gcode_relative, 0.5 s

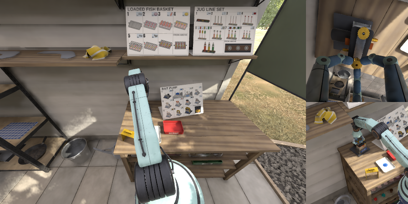R 102 -648 139, 0 0 -100, 10 99 0, 20, tips 0 -19 132, 15 8 132, -15 9 132. Base. Head -90 38. Camera -26 123 718, 0 -79 -61, -100 0 0

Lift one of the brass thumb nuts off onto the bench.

G91 G1 X-8.4 Y24.5 Z5.8 A-0.1 B-0.1 C-33.0 S4.3
M100 (index) -1.0 -0.3 -0.7
